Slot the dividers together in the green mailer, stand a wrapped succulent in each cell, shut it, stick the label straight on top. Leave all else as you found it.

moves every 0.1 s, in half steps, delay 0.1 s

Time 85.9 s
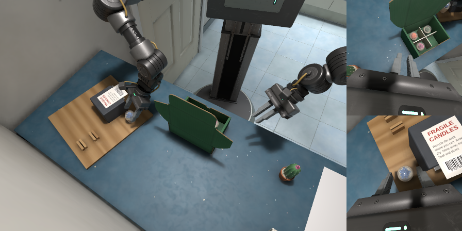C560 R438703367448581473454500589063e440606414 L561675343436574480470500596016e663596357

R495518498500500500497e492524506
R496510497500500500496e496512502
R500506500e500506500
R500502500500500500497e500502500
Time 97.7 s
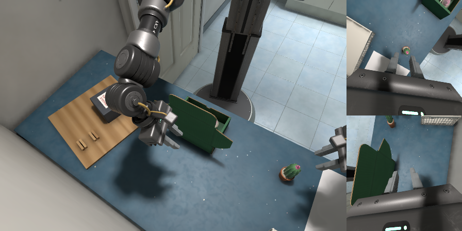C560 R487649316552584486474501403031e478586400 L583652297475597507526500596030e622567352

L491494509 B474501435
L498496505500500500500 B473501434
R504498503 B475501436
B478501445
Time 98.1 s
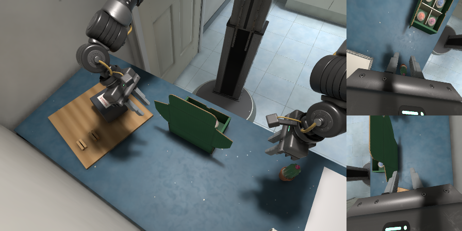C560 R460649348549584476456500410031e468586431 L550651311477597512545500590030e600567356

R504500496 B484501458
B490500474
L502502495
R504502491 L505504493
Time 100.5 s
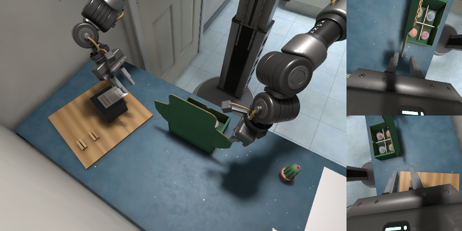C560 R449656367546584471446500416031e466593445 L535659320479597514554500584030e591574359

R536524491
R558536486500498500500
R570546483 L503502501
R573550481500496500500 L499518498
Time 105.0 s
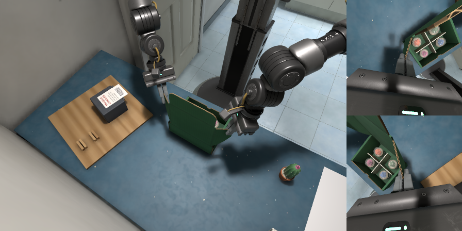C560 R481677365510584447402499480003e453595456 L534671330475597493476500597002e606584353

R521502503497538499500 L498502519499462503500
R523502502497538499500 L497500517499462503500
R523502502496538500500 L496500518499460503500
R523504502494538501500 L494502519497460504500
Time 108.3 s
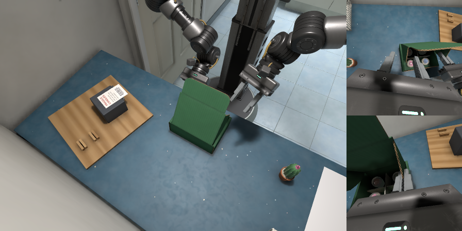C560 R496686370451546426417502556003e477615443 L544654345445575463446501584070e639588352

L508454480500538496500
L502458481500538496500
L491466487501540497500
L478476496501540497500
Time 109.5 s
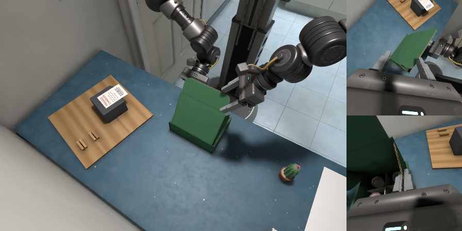C560 R496686370451546426417502556003e477615443 L524646345442580515527502596070e626580351

L451502509500538496500
L454504510500536496500
L459506512501534497500
L475516517501526497500
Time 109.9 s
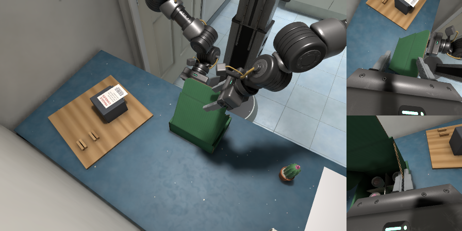C560 R496686370451546426417502556003e477615442 L516647347449581527548501588070e609578353

L497530526
L515542530499504498500
L522548529
L517552525
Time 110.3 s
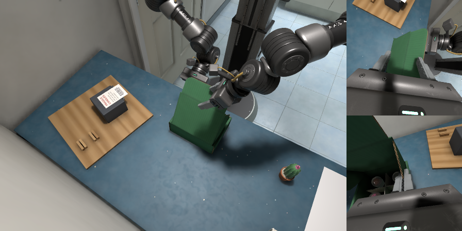C560 R496686370451546426417502556003e477615442 L517655353451582531554500584070e609581353

L514560518502500499500
L507564510504500498500
L500564500503498496500
L495560491508498494500
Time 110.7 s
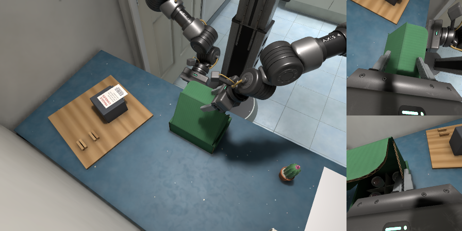C560 R496686370451546426417502556003e477615442 L519665355453582533554497584070e609589353

L491552487516500487500
L490544485523500484500
L491536487527500482500
L492528488525500483500
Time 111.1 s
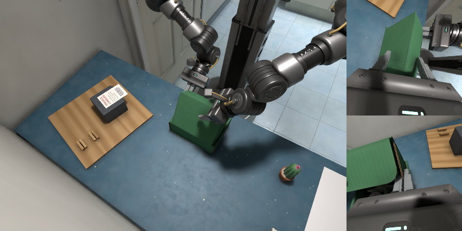C560 R496686370451546426417502556003e477615442 L517674353461580546553478582070e594594357

L493518490516500487500
L495510494508498494500
L498506496503498496500
hold
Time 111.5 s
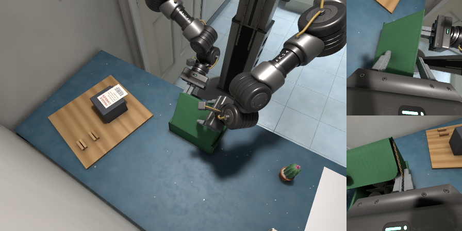C560 R496686370451546427418502557003e477615442 L516676352465577553551468580070e584596362

hold
R502500499500500500511
L499502498
hold
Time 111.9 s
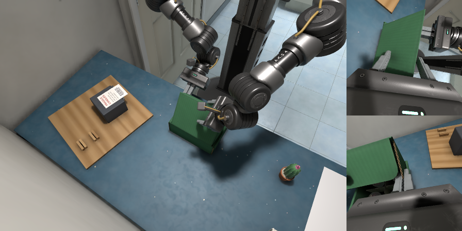C560 R496686370450546427418501557007e478615442 L516676352466577553551468580070e583596362

hold
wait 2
R501500502
R509494513
R519484529501500497500
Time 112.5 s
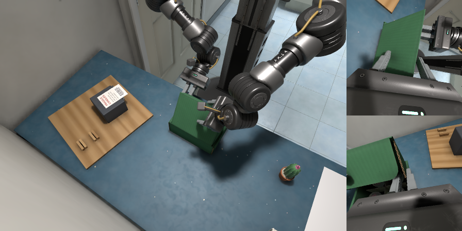C560 R497685371450546427418501557014e477616443 L516676352466577553551468580070e583596362

R527472549503498496500
R523460562505494497500 L500502500498500501500
R487458563511486495500e441572586 L504508503493500504500
R448460556517480494500e413508576 L506516508487502509500
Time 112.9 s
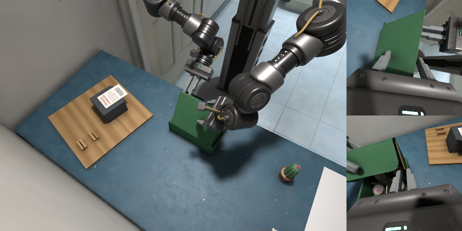C560 R501680381454550427416502554014e469631456 L516676352465578553551469580070e585596361

R431462546519478493500 L511524512478502514500
R439468540519480493500 L513528516471502517500
R455478532515484495500 L515530517470500520500
R471486522511490495500 L516532519469500523500
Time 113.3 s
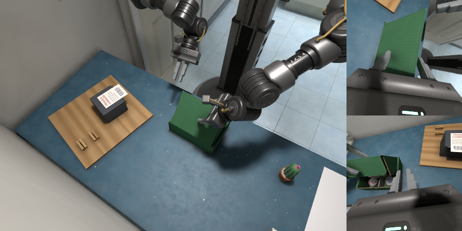C560 R488672391469562428408500540014e451620467 L518681355456582537554492583070e603599355

R485492510505494497500 L515534517468500521500
R495496503502498499500 L513534516468500521500
L512532514471500519500
L511530512475500517500e540524500
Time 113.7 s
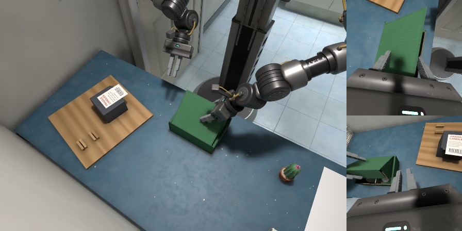C560 R486671393471564429407500538014e448618469 L520686358445581520554516583070e616604353

L510526511481500512500
L506518508487500509500
hold
L504506503
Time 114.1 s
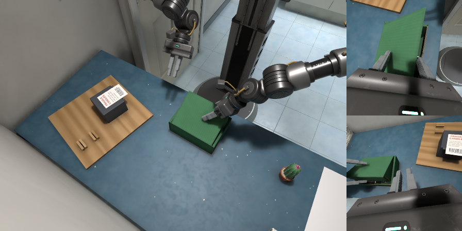C560 R486671392471564429408500538014e448618469 L522690360438578509552532579071e621608354

hold
hold
hold
L504504503506500495516
L506504504512502489500
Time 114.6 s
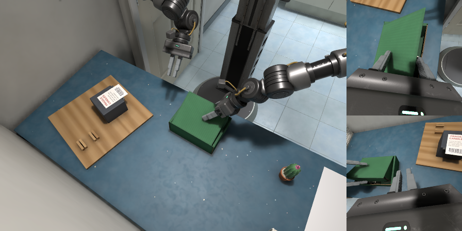C560 R486671392471564429408500538014e448618469 L522691360438578510552531580071e621607354

L506504504514502488500
L505502502512502492500
L504504503512500492500
L504508504515500490500
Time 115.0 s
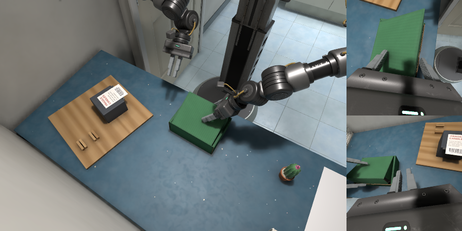C560 R486671392471564429408500538014e448618469 L523691361443580518555520581087e618606353

L504514504520500486500
L503520505523500484500
L501520502522500482500
L500520500521500485500
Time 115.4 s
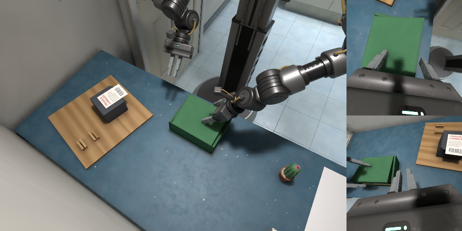C560 R486671392471564429408500538014e448618469 L523694361451582530556503583086e611607354

L499514498516500487500
L500512500512500492500
hold
hold
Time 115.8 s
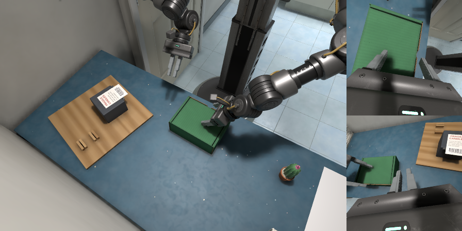C560 R486671392471564429408500538014e448618469 L523695361455582537556493582087e606607355

L500506500501498497500
hold
hold
R487482497504494498497 L499484503
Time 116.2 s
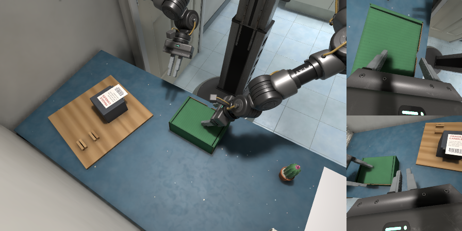C560 R486671393471564429408500538014e448618469 L523695361456582537556493583086e606607355

R475462495508488498500 L495464507504498498497
R459438494514482497500 L475454526512492494500
R452424498518476495497 L456462549520484490500
R446414496518474495500 L445472564525480487497
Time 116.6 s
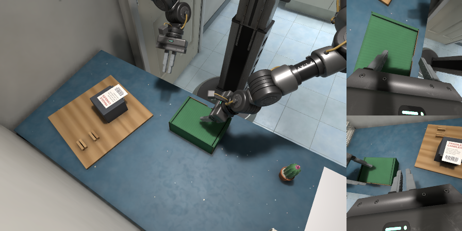C560 R477658391483572433403499524005e441606475 L517687368457580541548482586080e604604355

R444414495518474495497 L444480566528478488500
R447416493518474495500 L444482566529476487497
R454424494518476495500 L448486565529476487500
R467442497514482497500 L452490560529478487497
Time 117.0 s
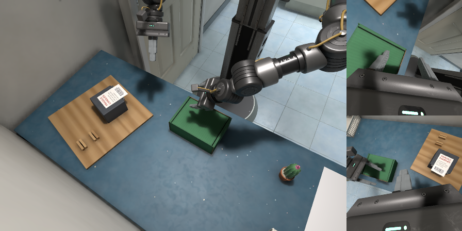C560 R468643390494579439400500509000e436592481 L507684380456575549533463587077e595608359

R477462498510488497500 L456496558529478487500
R488482499 L458500555529476487497
L461504556529476487500
L463506550529476487497
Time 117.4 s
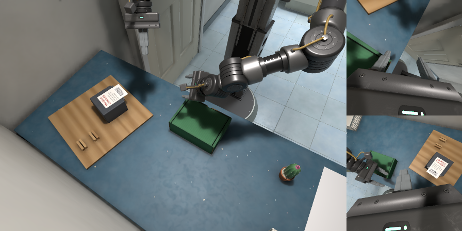C560 R464638390499582443400501503000e435587481 L498684391454568557515443581071e589615363

L464508549529476487500
L467510546528476488497
L468510543528478488500
L469512540529478487497
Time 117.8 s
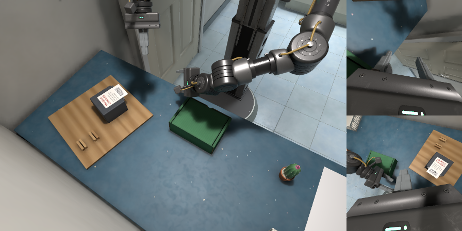C560 R465638390499582443400501503000e435587481 L490686402449559563494425566062e585623369

L470514538529476487500
L471516535527476486497
L473516531527476486500
L475514531528478488497
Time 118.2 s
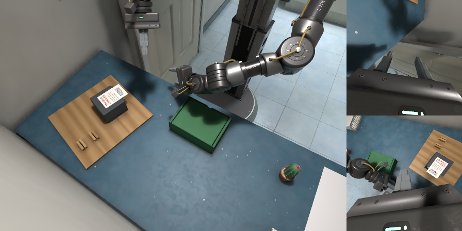C560 R465638390499582443400501503000e435587481 L484689409444551565477415547056e582631375

L477512525526480489500
L482508518519484493497
L489506510511490495500
L496502504505496497497
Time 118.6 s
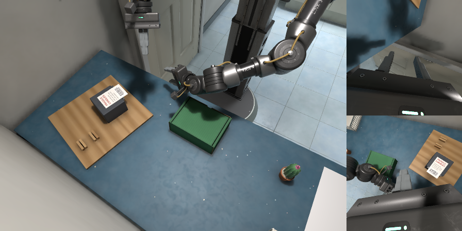C560 R465638390499582443400501503000e435587481 L481691412440546565469411534053e581636379

hold
L500500500500500500497
hold
L500500500500500500497
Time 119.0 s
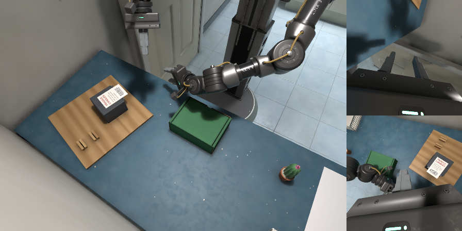C560 R465638390499582443400501503000e435587481 L480691412440546566468411533047e581636379

hold
L500500500500500500497
hold
L500500500500500500497
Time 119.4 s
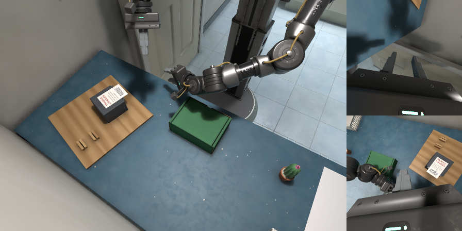C560 R465638390499582443400501503000e435587481 L480691412440546566468411533038e580636379

B503500499
L501500502500500500497 B512500495
L500500500 B526500491
B539500488
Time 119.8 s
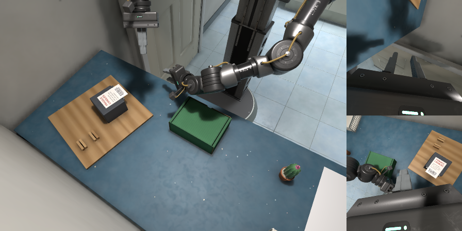C560 R461637389497582442400500506000e432587480 L476690412441546567469411534035e575636375

B549500486
B554500483
L498502496500500500500 B555499482
B551499482
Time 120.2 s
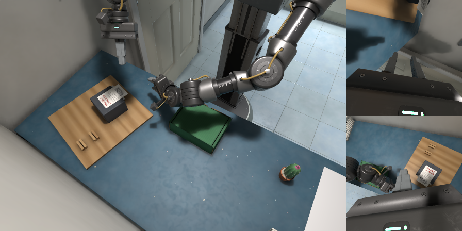C560 R440638376495582443401501510000e418587470 L457692398445546570470411535035e556636358

B544500484
B532500489
B519500492
hold
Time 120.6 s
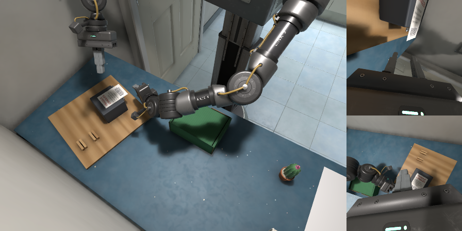C560 R426639369493582444401501514000e408587464 L445692390447546572472411536035e542636348

hold
hold
hold
hold
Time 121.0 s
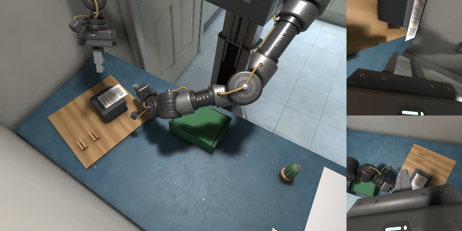C560 R428637371492582443401500514000e408587464 L446691392447546571472411536035e542636348

hold
hold
hold
hold
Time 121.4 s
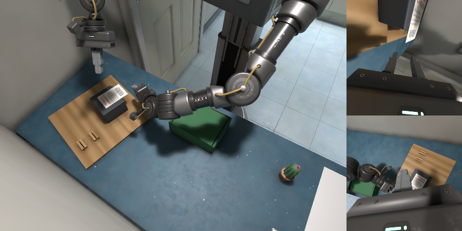C560 R427638370492582443401501514000e408587464 L445691391447546572472411536035e542636348

hold
R502500499 L485498488
R504502500e499488498 L469498478
L455500482501500502500
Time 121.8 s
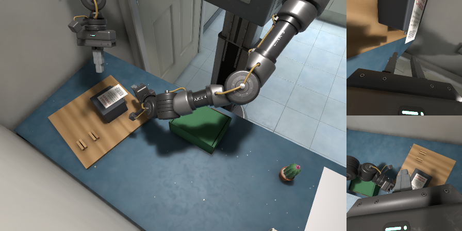C560 R428638371492582443401501514000e408587464 L442691389447546572472411536035e538634349

L451506496
L458512515
L468518525498500501500
L480518526
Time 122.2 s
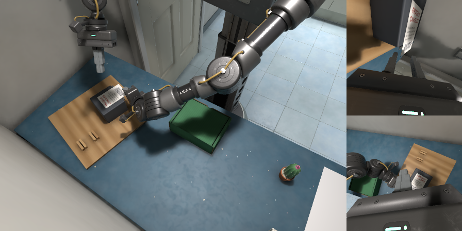C560 R428638371492582443401501514000e408586465 L434693391447545572473411536035e526631359

L485512519498498501497
L492508511
hold
L501502502500500500497
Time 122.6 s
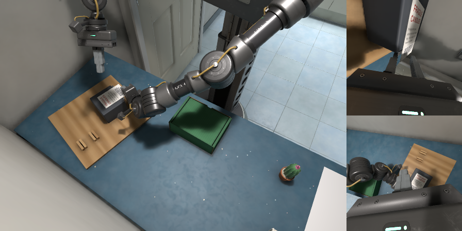C560 R428638371492582443401501514000e408586465 L432695394446545571473411537032e524631363

hold
L500500500500500500497
hold
L500500500500500500497
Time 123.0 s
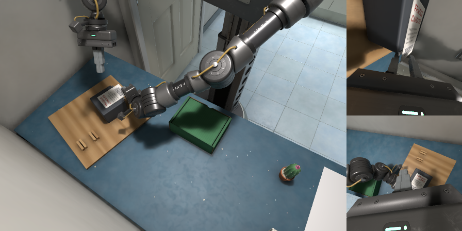C560 R428638371492582443401501514000e408586465 L432695394446545571473411537026e524631363

hold
L501500502500500500497
hold
L500498500500500500497
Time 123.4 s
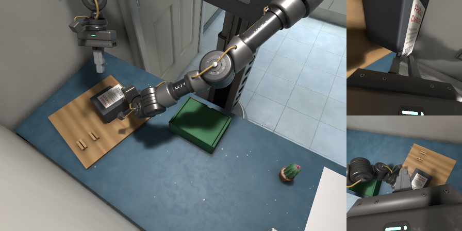C560 R428638371492582443401501514000e408586465 L432695394446545571473411537017e524631363

hold
L500500500500500500497
hold
L500500500500500500497
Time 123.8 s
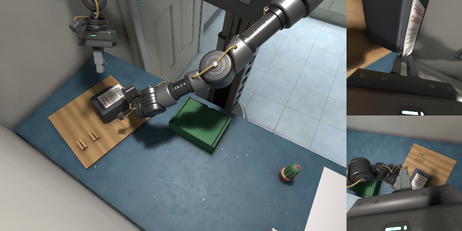C560 R428638371492582443401501514000e408586465 L432695394446545571473411536011e524631363

hold
L500498500500500500497
hold
L502500499500500500497
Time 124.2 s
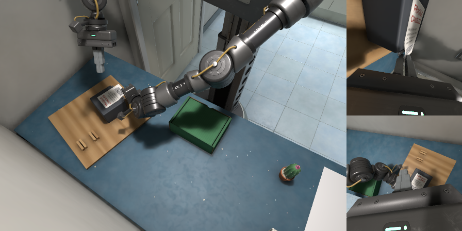C560 R428638371492582443401501514000e408586465 L432695394446545571473411536007e524631363

hold
hold
hold
hold
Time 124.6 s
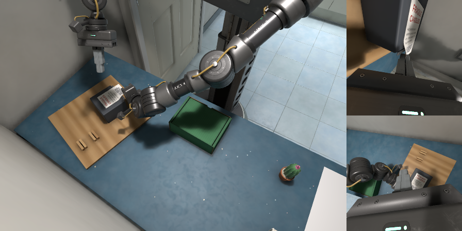C560 R428638371492582443401501514000e408586465 L432695394446545571473411536000e524631363

hold
L505486502
L511466508
R502498499 L522452518
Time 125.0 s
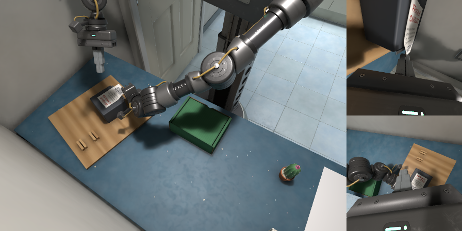C560 R428638371492582443401501514000e408586465 L432692395446545571473411536000e527631359

L534450523
L546458519500490500500
L553470511500480500500
R500500500501500502500 L552484496500470500500
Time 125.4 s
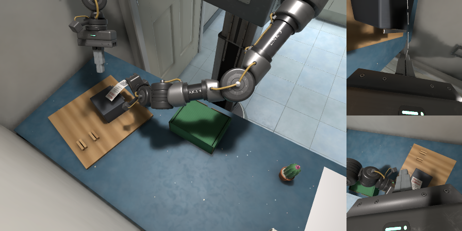C560 R428638371492582443401501514000e408586465 L441684398442546567470411535000e543639348

L546492484503464501500
L545498477503462501500
L544500476501460502500
L542500477500460500500
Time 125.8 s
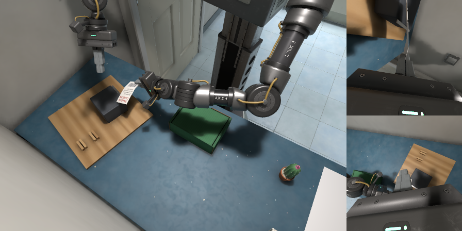C560 R428638371492582444401500514000e408586464 L450683394426546549462411525000e563650346

L542500477500462500500
L543498474500462500500
L545500475500460500500
L545500475501460502500
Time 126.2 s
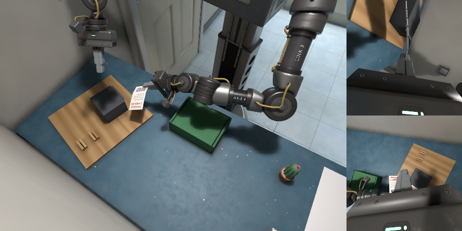C560 R428638371492582444401500514000e408586464 L459682389415546526456411514000e578658348

L545500475501462502500
L547500474500462500500
L545500475498462501500
L547500474498460501500
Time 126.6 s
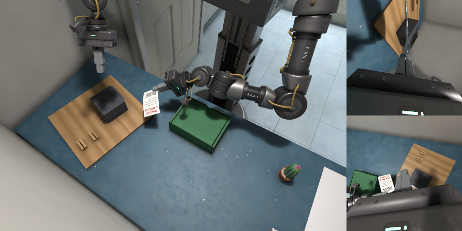C560 R428638371492582444401500514000e408586464 L469682383411546502454411501000e590665355

R503502501500498500500 L547500474498460501500
R521510496500492500500 L547500474500460500500
R541520488500484500500 L547500474500460500500
R566534480500474500500 L549500473498460501500
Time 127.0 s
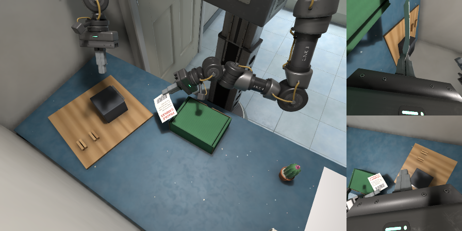C560 R434641369496582443400500506000e409587463 L481682377415546475456411487000e599674371

R584542475500468500500 L551500472498460501500
R592548474500464500500 L551500472498458501500
R596548474501462502500 L549500473498458501500
R596550474501462502500 L551502472497458499500
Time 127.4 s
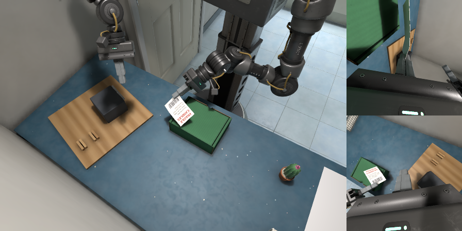C560 R451649365509582444401499483000e412594455 L490682373423546455461411476000e599681396

R595550474502464499500 L551500472497460499500
R596550474502462499500 L552498474497458499500e482498610
R596550474500462500500 L550500475497460499500e484492609
R596548476500464500500 L539510480497468499500e492490591
